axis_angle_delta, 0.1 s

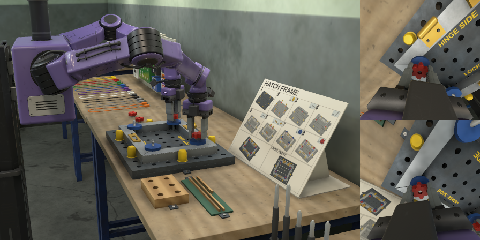R 541 -167 911, 0 0 -100, -75 66 0, 37. L 531 96 911, 1 0 -100, -81 -59 -1, 37. Base. Camera 50 -1551 1384, 28 92 -27, 95 -30 -1

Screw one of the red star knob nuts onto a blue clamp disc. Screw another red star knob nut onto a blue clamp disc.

right position: 0.1 0.0 0.1; rotation: 0.01 -0.02 -1.00 22.5; gripper: 2.8
left position: 0.0 0.0 -0.1; rotation: 0.00 0.00 -1.00 22.5; gripper: 2.8
base: 0.0 0.0 0.0
